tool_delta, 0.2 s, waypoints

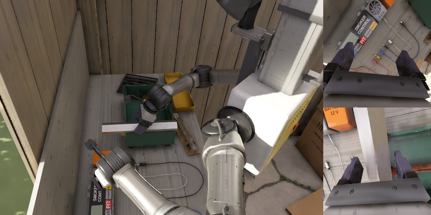R -47 828 815, -47 88 -6, -13 0 99, 71. L -104 716 480, -14 89 44, 80 -16 58, 94. Base. Camera 965, 4 66 75, 100 -6 0

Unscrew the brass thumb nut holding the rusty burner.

R502500496500500500500 L500500500 B500500500
